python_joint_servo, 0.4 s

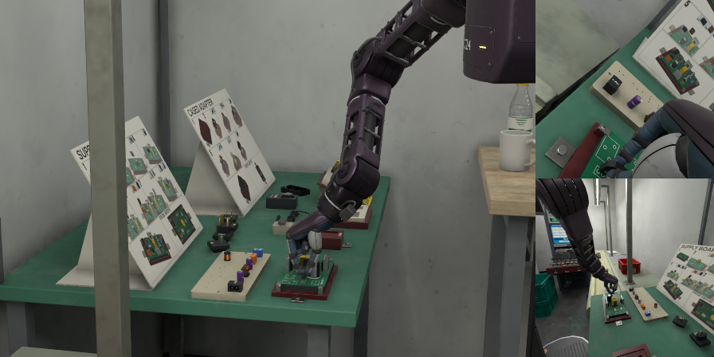R joints 28 58 -94 103 -12 -59 118, 329 -268 47, 0 0 -100, 93 -36 0, 0, tips 13 31 104, 14 45 106, 6 37 53, -9 36 47, -18 35 42. Torso joints 870. Base. Camera 642 1290 579, -15 -96 -22, -99 15 1
arm.servo_j([0.488, 1.012, -1.646, 1.803, -0.203, -1.027, 2.057])
arm.gripper.move(0.000)
arm.move_thumb(0.013, 0.031, 0.104)
arm.move_index(0.014, 0.045, 0.106)
arm.move_middle(0.006, 0.037, 0.053)
arm.move_ring(-0.009, 0.036, 0.047)
arm.move_little(-0.018, 0.035, 0.042)
torso.move(0.870)
base.move(0.000, 0.000, 0.000)

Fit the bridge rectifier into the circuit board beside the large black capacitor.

arm.servo_j([0.446, 0.990, -1.631, 1.786, -0.286, -1.079, 2.124])
arm.move_thumb(0.014, 0.042, 0.100)
arm.move_index(0.016, 0.033, 0.101)
